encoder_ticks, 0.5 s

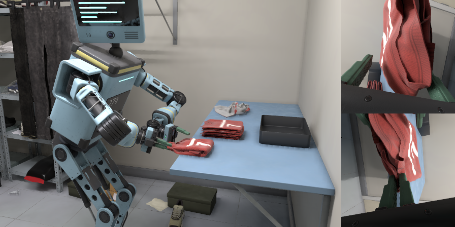R joints 93 37 -124 136 -29 -87 15, 412 -93 845, 89 31 -34, 31 12 94, 7. L joints 82 27 -110 118 -35 -83 12, 462 26 829, 94 -29 -20, -19 6 -98, 92. Torso joints 412. Base. Camera 839 -1424 1361, -29 92 -25, 95 30 0
3109,2474,642,3593,1718,1063,2219,7,2977,2355,794,3395,1649,1102,2179,92,412,0,0,2048

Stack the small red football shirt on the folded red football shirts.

3110,2474,642,3593,1718,1063,2218,7,2984,2364,788,3447,1650,1067,2162,45,412,0,0,2048
